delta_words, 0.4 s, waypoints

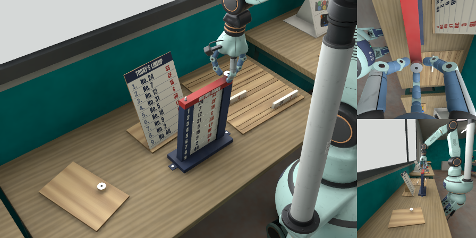R 177 745 992, 0 100 0, -8 0 100, 32, tips 0 -25 146, 21 12 146, -21 11 146. Base. Camera 1036, 2 69 72, 100 -3 0

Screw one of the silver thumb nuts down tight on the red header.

R right 0 ccw 52 close 1t500500500i500499500m500499500 B500500500
